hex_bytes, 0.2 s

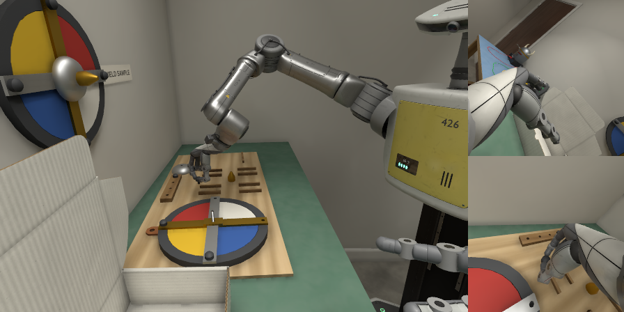R -136 370 803, -20 97 -14, -70 -4 71, 7, tips 17 34 122, 19 67 123, 7 48 72, -11 45 64. L 157 203 204, -94 -2 33, 33 9 94, 104, tips 9 10 133, 25 -112 135, 6 -113 135, -11 -113 131. Base. Camera 452, -1 34 94, 100 4 0

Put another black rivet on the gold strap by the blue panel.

7EA5CE7E5800800800FFF8008008008008008008008008008008008007FE7FC7FF800800800000800800800800800800800800800800800800800800800
